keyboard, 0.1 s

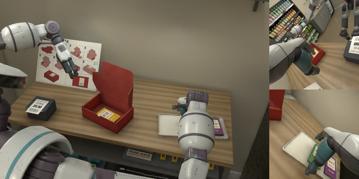R 268 967 1084, 4 100 3, -6 -3 100, 119, tips 22 -19 149, 30 133 152, 6 136 151. L -347 851 1324, 20 98 -1, -58 13 81, 60, tips 22 -18 153, 30 -98 155, 6 -98 155. Base. Camera 1057, 1 59 81, 100 -2 0

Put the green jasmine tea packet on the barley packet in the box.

R> d18 f5 w11 e2
